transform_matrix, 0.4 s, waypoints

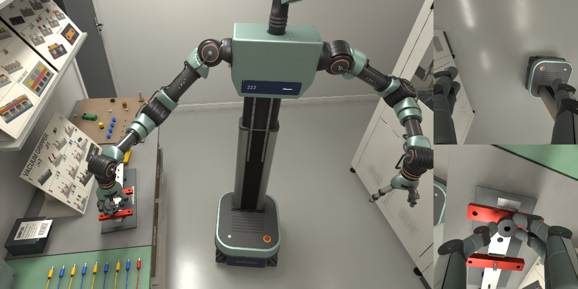R 481 -584 108, 1 -5 -100, 53 -85 5, 20, tips 0 -18 145, 12 17 146, -12 19 146. L 378 502 138, 0 0 -100, 0 -100 0, 126, tips 0 75 145, 12 -74 147, -12 -74 147. Base. Camera 1123 -143 1046, -75 -5 -66, -7 100 1
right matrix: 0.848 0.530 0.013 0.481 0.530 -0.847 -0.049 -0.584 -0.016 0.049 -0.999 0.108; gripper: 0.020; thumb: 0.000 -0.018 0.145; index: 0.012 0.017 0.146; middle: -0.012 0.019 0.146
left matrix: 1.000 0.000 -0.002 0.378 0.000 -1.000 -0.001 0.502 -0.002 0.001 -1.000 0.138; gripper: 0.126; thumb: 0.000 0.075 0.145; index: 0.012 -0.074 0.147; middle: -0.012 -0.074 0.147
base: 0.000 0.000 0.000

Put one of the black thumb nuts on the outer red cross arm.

right matrix: 0.848 0.530 0.013 0.482 0.530 -0.847 -0.049 -0.584 -0.015 0.049 -0.999 0.101; gripper: 0.004; thumb: 0.000 -0.004 0.139; index: 0.012 0.007 0.142; middle: -0.012 0.005 0.141
left matrix: 1.000 0.000 -0.002 0.378 0.000 -1.000 -0.002 0.502 -0.002 0.002 -1.000 0.138
